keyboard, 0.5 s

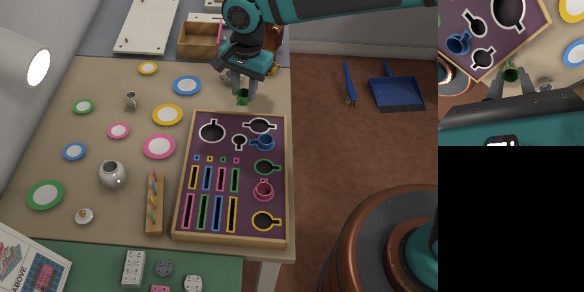R 56 652 710, 0 100 0, -85 0 52, 32. Camera 731, 0 77 64, 100 0 0

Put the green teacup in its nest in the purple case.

> d17 r8 s78 q50 x6
